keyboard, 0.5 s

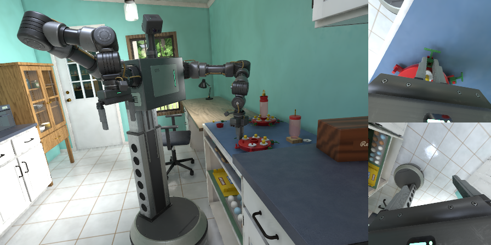R -251 171 749, 0 100 0, -61 0 -79, 110. L 290 428 1188, 0 100 0, 83 0 56, 15. Base. Camera 481, -2 25 97, 100 10 0

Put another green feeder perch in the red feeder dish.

L> f8 z11
